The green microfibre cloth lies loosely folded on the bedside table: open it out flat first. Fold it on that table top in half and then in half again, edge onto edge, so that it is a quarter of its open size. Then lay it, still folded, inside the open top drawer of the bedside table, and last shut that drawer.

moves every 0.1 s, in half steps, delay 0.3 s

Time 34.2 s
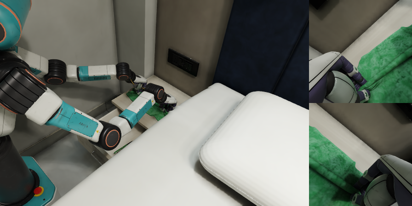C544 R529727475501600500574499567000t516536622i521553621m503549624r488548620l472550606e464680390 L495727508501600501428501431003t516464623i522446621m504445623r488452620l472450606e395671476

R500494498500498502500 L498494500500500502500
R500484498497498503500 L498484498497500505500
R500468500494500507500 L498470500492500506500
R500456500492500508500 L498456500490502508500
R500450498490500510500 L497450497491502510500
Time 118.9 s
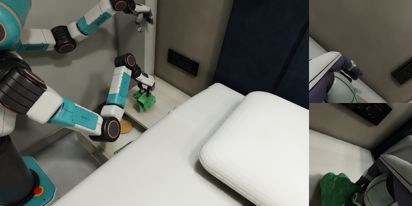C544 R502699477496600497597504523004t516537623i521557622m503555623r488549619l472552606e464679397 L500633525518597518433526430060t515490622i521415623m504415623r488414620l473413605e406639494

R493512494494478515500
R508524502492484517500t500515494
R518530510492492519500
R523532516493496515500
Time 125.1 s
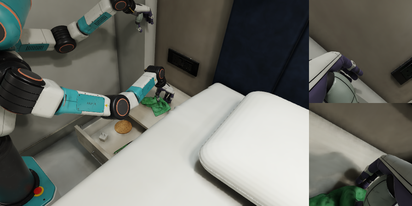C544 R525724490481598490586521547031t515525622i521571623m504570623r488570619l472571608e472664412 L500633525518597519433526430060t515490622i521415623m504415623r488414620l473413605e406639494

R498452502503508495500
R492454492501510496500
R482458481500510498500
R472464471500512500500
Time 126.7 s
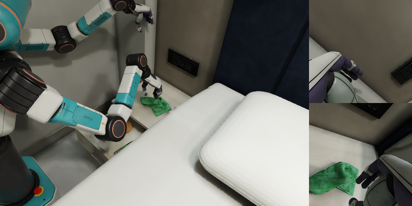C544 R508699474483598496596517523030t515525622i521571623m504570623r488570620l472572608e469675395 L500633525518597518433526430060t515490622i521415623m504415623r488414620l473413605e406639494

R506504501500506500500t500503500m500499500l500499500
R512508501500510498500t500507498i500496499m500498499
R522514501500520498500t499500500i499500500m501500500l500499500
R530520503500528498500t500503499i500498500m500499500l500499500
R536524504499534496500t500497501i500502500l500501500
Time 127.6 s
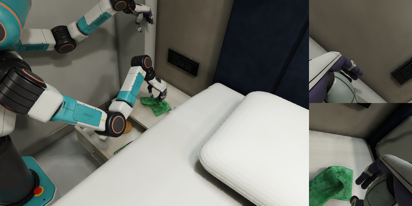C544 R517705475485599500599515494025t515528621i521569623m504568623r488569620l472572608e468673401 L500633525518597519433526430060t515490622i521415623m504415623r488414620l473413605e406639494

R540526505501536496500m500500499
R536526504499532496500m500500499
R534528504499530496500
R529534507501522496500
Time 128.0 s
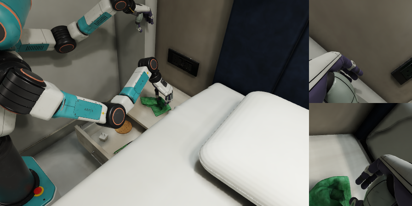C544 R525711476488599503595512471027t515527622i521568623m504569624r488569620l472570608e468670407 L500633525518597519433526430060t515490622i521415623m504415623r488414620l473413605e406639494

R523538507501512496500
R513538505
R507534504
R504528501500500500500
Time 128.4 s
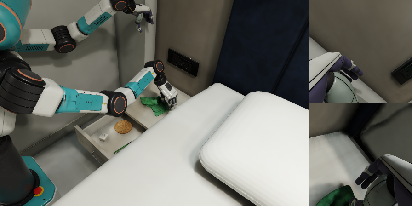C544 R533719477491600505588510453027t515526622i521568623m504569623r488569620l472570608e469661418 L500633525518597519433526430060t515490622i521415623m504415623r488414620l473413605e406639494

R502522500
R500516500
R500510500
hold
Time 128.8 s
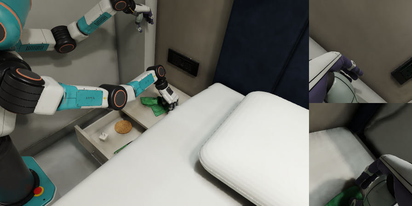C544 R534726478491600505587510452027t515526622i521568623m504569623r488569620l472570608e469658421 L500633525518597519433526430060t515490622i521415623m504415623r488414620l473413605e406639494

hold
Rt500502500i500501500m500499500r500498500
Rt500505500i500498500m500496500r500494500l500497500
hold
Rt500505500m500496500r500494500
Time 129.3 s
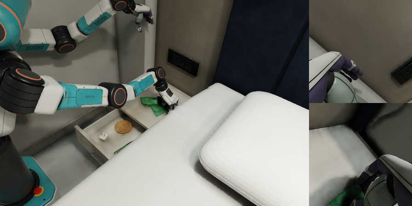C544 R534728478492600505587510452027t515526622i521568623m504568622r488569620l472570608e469657422 L500633525518597519433526430060t515490622i521415623m504415623r488414620l473413605e406639494

Rt500505500i500498500m500496500r500494500l500497500
Ri500498500m500496500r500494500l500494500
Rt500505500m500496500r500494500l500494500
Rt500504500i500498500m500496500r500494500l501493500
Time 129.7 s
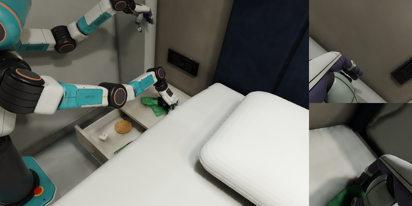C544 R534727478492600505587510452019t515531622i521566623m504564622r488563620l472568608e469657422 L500633525518597519433526430060t515490622i521415623m504415623r488414620l473413605e406639494

Rt500504500i500498500m500496500r500494500l501493499
Rt500505499i500497500m500496500r500494500l500493499
Rt500505500m500496501r500494500
Rt500505500i500497500m500496501r500495500
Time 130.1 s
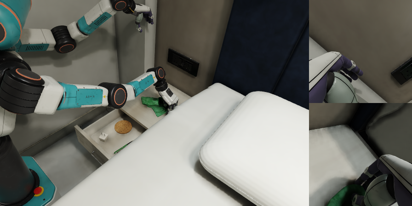C544 R534727478492600505587510452011t515535622i521564623m504559623r488555620l472560608e469657422 L500633525518597519433526430060t515490622i521415623m504415623r488414620l473413605e406639494

Rt500505500i500496499m500495500
Rt500506499i500496499m500494499
Rt500506499i500497499m500494499
Rt500507499i500501500
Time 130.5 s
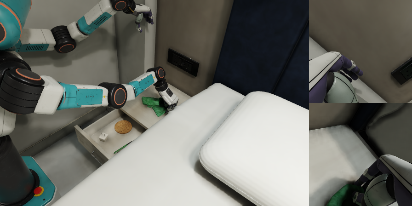C544 R534727478492600505587510452003t515539623i521561622m504554623r488548620l472554607e469657422 L500633525518597519433526430060t515490622i521415623m504415623r488414620l473413605e406639494

Rt500502499
hold
Rl500504501
R498502500
Rt500506498i500503501r500504500
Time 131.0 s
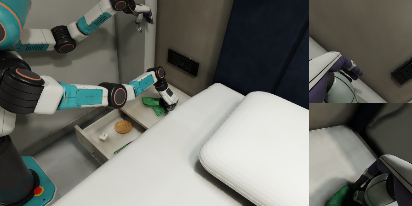C544 R534727478492600505587510452000t515540623i521560622m504551624r488548620l472554607e469657422 L500633525518597519433526430060t515490622i521415623m504415623r488414620l473413605e406639494

Rt501511496i500501500m501496498l501500500
Rt501515494i500498499m501494497
hold
Rl500499500
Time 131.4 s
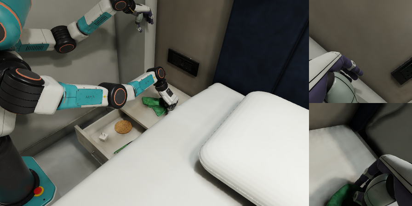C544 R534727478492600505587510452001t515540623i521562622m504551624r488549620l472558608e469657422 L500633525518597519433526430060t515490622i521415623m504415623r488414620l473413605e406639494

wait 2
R498492500
R496482501
R495468503l500499500
R493456505
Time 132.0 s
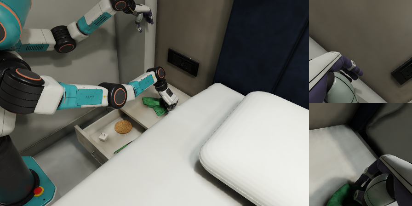C544 R534727478492600505587510452000t516543622i521560622m504552624r488551620l472557607e469658421 L500633525518597519433526430060t515490622i521415623m504415623r488414620l473413605e406639494

R493448503
R495442503498498498500
R500432500497494495500l500499500
R504426499497492495500e518498486
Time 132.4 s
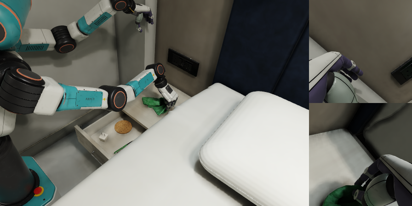C544 R533720479492600505587510452000t516543622i521560622m504552624r488551620l472556607e469661419 L500633525518597518433526430060t515490622i521415623m504415623r488414620l473413605e406639494

R509424498497492495500
R511422496497492493500
R509420498497490493500l500499500
R511418496497490495500
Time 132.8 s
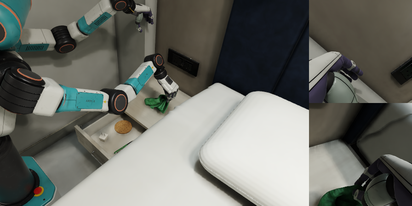C544 R534705479495600503590506456000t516543622i521560622m504552624r488551620l472555607e472660416 L500633525518597518433526430060t515490622i521415623m504415623r488414620l473413605e406639494

R511420496497492495500
R511420496497492493500
R512420494497492493500l500499500
R512420494497494495500
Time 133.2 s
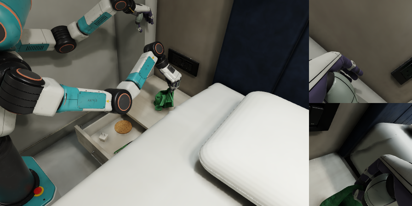C544 R536687478499600501593501463000t516544622i521560622m504552624r488551620l472554607e475657415 L500633525518597518433526430060t515490622i521415623m504415623r488414620l473413605e406639494

R513420495499494496500
R513422495499494496500e523466499
R512426494497494495500e523464499
R512430494497494495500
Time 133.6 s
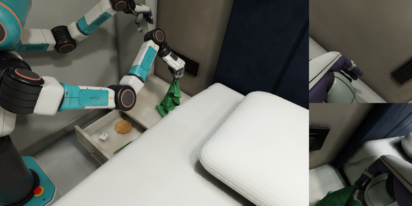C544 R538672477504600499594496467000t516544622i521560622m504552624r488551620l472553607e478653416 L500633525518597519433526430060t515490622i521415623m504415623r488414620l473413605e406639494

R509446496499496496500
R505466497500498498500
R502484498
R500494498
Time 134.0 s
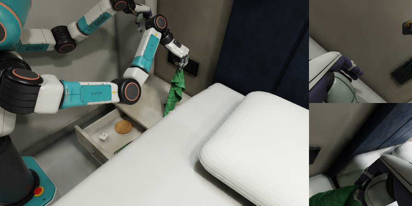C544 R541656476507600498596492472000t516544622i521560622m504552624r488551620l472553607e483646416 L500633525518597519433526430060t515490622i521415623m504415623r488414620l473413605e406639494

hold
hold
hold
hold
